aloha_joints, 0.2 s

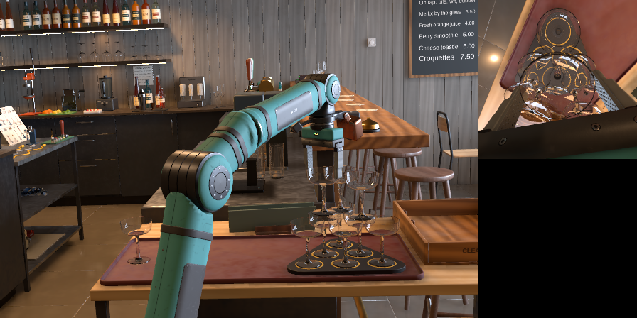R joints 42 15 64 0 100 13, 608 -491 270, 0 0 -100, 82 57 0, 93. Camera -1024 -101 599, 98 -10 -17, -11 -99 -4
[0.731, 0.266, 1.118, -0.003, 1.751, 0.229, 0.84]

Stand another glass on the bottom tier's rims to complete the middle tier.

[0.734, 0.265, 1.134, -0.003, 1.735, 0.226, 0.79]
